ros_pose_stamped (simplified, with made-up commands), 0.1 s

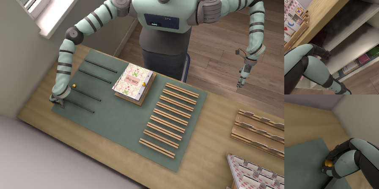R 666 -506 784, 0 0 -100, 18 -98 0, 14, tips 13 26 105, 18 54 106, 3 52 105. L 247 504 720, -1 0 -100, -100 0 1, 81, tips 13 10 103, 18 -89 104, 3 -90 105. Base. Camera 886 182 1832, -34 -19 -92, -26 96 -10
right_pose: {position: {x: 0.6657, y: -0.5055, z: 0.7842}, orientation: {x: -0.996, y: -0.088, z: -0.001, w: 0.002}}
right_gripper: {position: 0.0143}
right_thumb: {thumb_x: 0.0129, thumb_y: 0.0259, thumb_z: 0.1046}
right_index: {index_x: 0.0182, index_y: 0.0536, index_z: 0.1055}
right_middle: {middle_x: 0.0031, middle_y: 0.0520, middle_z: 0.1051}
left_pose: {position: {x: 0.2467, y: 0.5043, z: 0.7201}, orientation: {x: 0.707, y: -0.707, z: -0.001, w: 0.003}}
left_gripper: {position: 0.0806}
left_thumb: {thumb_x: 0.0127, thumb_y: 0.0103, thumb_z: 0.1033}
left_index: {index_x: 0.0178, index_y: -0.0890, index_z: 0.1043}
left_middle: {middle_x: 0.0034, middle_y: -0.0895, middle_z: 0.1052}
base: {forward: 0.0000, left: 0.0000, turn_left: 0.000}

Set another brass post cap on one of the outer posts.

right_pose: {position: {x: 0.6655, y: -0.5055, z: 0.7846}, orientation: {x: -0.996, y: -0.088, z: -0.001, w: 0.003}}
right_gripper: {position: 0.0005}
right_thumb: {thumb_x: 0.0138, thumb_y: 0.0362, thumb_z: 0.1019}
right_index: {index_x: 0.0177, index_y: 0.0450, index_z: 0.1028}
right_middle: {middle_x: 0.0034, middle_y: 0.0493, middle_z: 0.1045}
left_pose: {position: {x: 0.2468, y: 0.5044, z: 0.7200}, orientation: {x: 0.707, y: -0.707, z: -0.001, w: 0.004}}
base: {forward: 0.0000, left: -0.0001, turn_left: 0.000}
